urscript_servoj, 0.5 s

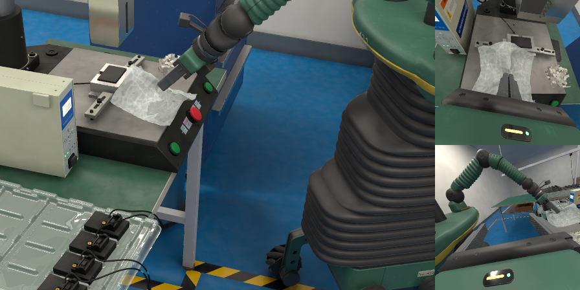R joints 75 50 26 115 38 87 27, 340 -246 1025, 17 98 -7, 99 -17 0, 110. L joints -5 53 10 85 57 12 98, 689 -12 895, 51 -39 -76, -61 -79 0, 2. Torso joints 636. Camera 931 1366 1689, -22 -79 -57, -97 22 6
servoj([1.3068, 0.8754, 0.4616, 2.0006, 0.6545, 1.5226, 0.4698]) # right
rq_move(0) # right
servoj([-0.0900, 0.9191, 0.1747, 1.4800, 0.9967, 0.2153, 1.7044]) # left
rq_move(251) # left
set_torso([0.636])

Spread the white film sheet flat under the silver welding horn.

servoj([0.0275, 0.9063, 0.3728, 1.5466, 1.0602, 0.0812, 1.5718]) # left
rq_move(255) # left
